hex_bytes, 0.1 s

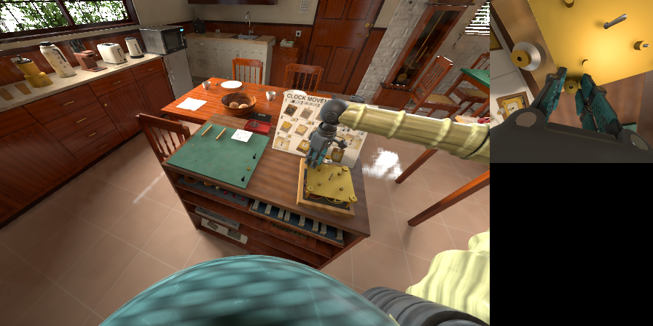R 301 504 507, 0 100 0, -79 0 -61, 28. Base. Camera 608, 0 71 70, 100 0 0

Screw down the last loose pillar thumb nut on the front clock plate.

8008088028017FF58AC0F800800800
